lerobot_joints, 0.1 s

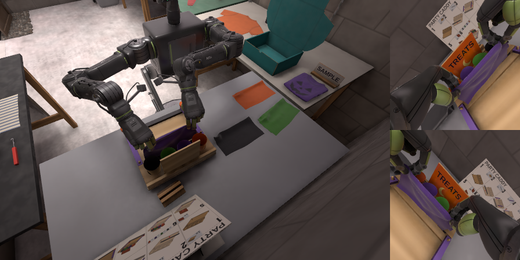R joints 91 74 -69 98 86 -72 9, 513 -388 146, 7 -1 -100, 96 26 6, 0, tips 17 43 122, 24 57 125, 6 55 124, -10 43 56, -22 41 51. L joints 105 -14 -85 65 65 -79 64, 514 -206 146, 7 0 -100, -95 29 -7, 0, tips 17 -43 122, 23 -58 124, 6 -56 124, -10 -43 56, -22 -42 51. Torso joints 238. Base. Camera 874 -416 725, -47 30 -83, 53 85 1
{"right_j1.pos": 91.4, "right_j2.pos": 73.9, "right_j3.pos": -69.3, "right_j4.pos": 97.5, "right_j5.pos": 85.6, "right_j6.pos": -71.7, "right_j7.pos": 8.7, "right_grip.pos": 0, "right_thumb_x.pos": 17.0, "right_thumb_y.pos": 42.7, "right_thumb_z.pos": 122.1, "right_index_x.pos": 23.6, "right_index_y.pos": 57.2, "right_index_z.pos": 124.7, "right_middle_x.pos": 5.7, "right_middle_y.pos": 55.1, "right_middle_z.pos": 123.7, "right_ring_x.pos": -9.7, "right_ring_y.pos": 42.8, "right_ring_z.pos": 56.0, "right_little_x.pos": -21.7, "right_little_y.pos": 41.5, "right_little_z.pos": 51.2, "left_j1.pos": 104.6, "left_j2.pos": -14.0, "left_j3.pos": -85.3, "left_j4.pos": 64.6, "left_j5.pos": 65.2, "left_j6.pos": -79.1, "left_j7.pos": 64.1, "left_grip.pos": 0, "left_thumb_x.pos": 16.8, "left_thumb_y.pos": -42.5, "left_thumb_z.pos": 121.8, "left_index_x.pos": 23.3, "left_index_y.pos": -57.7, "left_index_z.pos": 124.5, "left_middle_x.pos": 6.0, "left_middle_y.pos": -55.9, "left_middle_z.pos": 123.6, "left_ring_x.pos": -10.4, "left_ring_y.pos": -43.3, "left_ring_z.pos": 55.6, "left_little_x.pos": -22.0, "left_little_y.pos": -42.0, "left_little_z.pos": 50.9, "t1.pos": 238.4, "forward.pos": 0.0, "left.pos": 0.0, "turn_left.pos": 0.0}

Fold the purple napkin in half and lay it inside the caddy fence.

{"right_j1.pos": 90.4, "right_j2.pos": 74.1, "right_j3.pos": -69.6, "right_j4.pos": 97.8, "right_j5.pos": 85.1, "right_j6.pos": -70.4, "right_j7.pos": 8.7, "right_grip.pos": 0, "right_thumb_x.pos": 16.1, "right_thumb_y.pos": 49.2, "right_thumb_z.pos": 119.2, "right_index_x.pos": 22.5, "right_index_y.pos": 51.3, "right_index_z.pos": 122.6, "right_middle_x.pos": 6.3, "right_middle_y.pos": 52.6, "right_middle_z.pos": 121.9, "right_ring_x.pos": -9.8, "right_ring_y.pos": 42.4, "right_ring_z.pos": 56.1, "right_little_x.pos": -21.4, "right_little_y.pos": 41.5, "right_little_z.pos": 51.2, "left_j1.pos": 103.8, "left_j2.pos": -13.9, "left_j3.pos": -85.8, "left_j4.pos": 64.7, "left_j5.pos": 64.5, "left_j6.pos": -78.4, "left_j7.pos": 64.5, "left_grip.pos": 0, "left_thumb_x.pos": 16.6, "left_thumb_y.pos": -48.8, "left_thumb_z.pos": 119.8, "left_index_x.pos": 22.5, "left_index_y.pos": -52.8, "left_index_z.pos": 122.7, "left_middle_x.pos": 5.8, "left_middle_y.pos": -52.9, "left_middle_z.pos": 122.3, "left_ring_x.pos": -10.6, "left_ring_y.pos": -43.6, "left_ring_z.pos": 55.3, "left_little_x.pos": -21.5, "left_little_y.pos": -42.0, "left_little_z.pos": 50.9, "t1.pos": 238.5, "forward.pos": 0.0, "left.pos": 0.0, "turn_left.pos": 0.0}
